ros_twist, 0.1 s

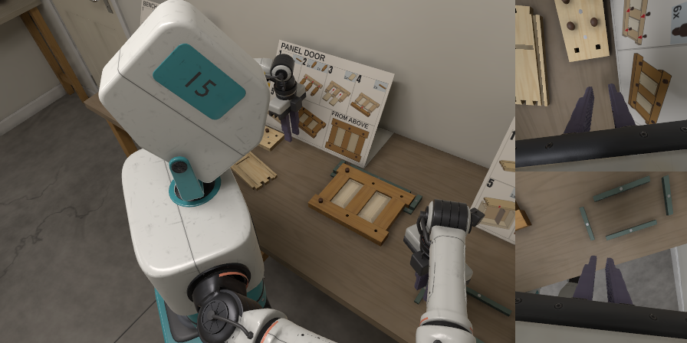R 442 -250 137, 0 0 -100, 4 -100 0, 18. L 411 406 66, 1 0 -100, 87 49 0, 28. Base. Camera 92 -547 994, 13 67 -73, 93 -34 -15

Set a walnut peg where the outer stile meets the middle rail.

right_twist: {linear: {x: 0.000, y: 0.000, z: 0.000}, angular: {x: 0.00, y: 0.00, z: 0.00}}
right_gripper: {position: 0.018}
left_twist: {linear: {x: -0.109, y: 0.227, z: 0.014}, angular: {x: 0.00, y: 0.00, z: 0.00}}
left_gripper: {position: 0.028}
cmd_vel: {linear: {x: 0.000, y: 0.000}, angular: {z: 0.00}}
